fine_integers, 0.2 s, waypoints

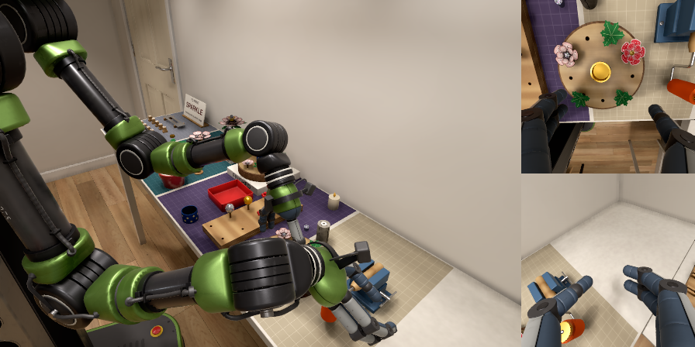R 571 -466 171, 69 -35 -63, -45 -89 0, 42, tips 0 -30 146, 12 29 147, -12 29 147. L 517 -221 121, 0 0 -100, 17 -98 0, 115, tips 0 67 146, 12 -65 147, -12 -65 147. Base. Camera 301 -690 597, 29 81 -50, 94 -34 -1
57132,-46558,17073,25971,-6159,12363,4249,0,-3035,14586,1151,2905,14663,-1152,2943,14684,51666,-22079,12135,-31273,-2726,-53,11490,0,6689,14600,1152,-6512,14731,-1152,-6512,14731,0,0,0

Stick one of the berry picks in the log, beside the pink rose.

57136,-46507,17096,25963,-6154,12355,4259,0,-3023,14586,1151,2872,14663,-1152,2873,14675,52469,-15302,12348,-31242,-2723,-5,9748,0,5625,14494,1152,-5563,14624,-1151,-5563,14625,-4,14,1
